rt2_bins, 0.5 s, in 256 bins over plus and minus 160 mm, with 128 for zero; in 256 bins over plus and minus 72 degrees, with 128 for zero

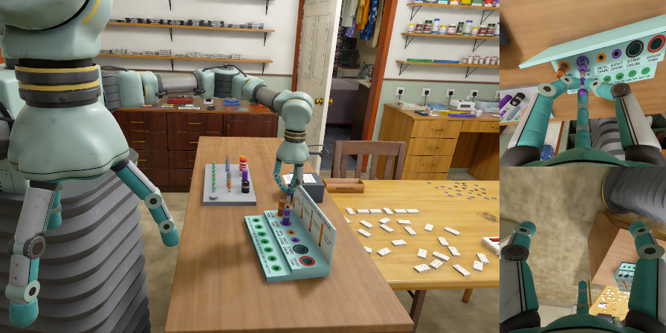R 379 -359 381, 0 0 -100, 0 100 0, 142, tips 0 -82 147, 71 41 147, -71 41 147. L 561 314 157, -1 0 -100, 60 -80 0, 7, tips 0 11 146, 11 -5 146, -10 -5 146. Base. Camera 579 -617 592, -14 92 -37, 98 17 4

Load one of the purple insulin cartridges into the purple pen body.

0 128 128 128 128 128 128 0 128 128 128 128 128 128 128 128 128 127 127 124 128 127 128 255 128 128 128 128 128 128 128 128 128 128 128 128
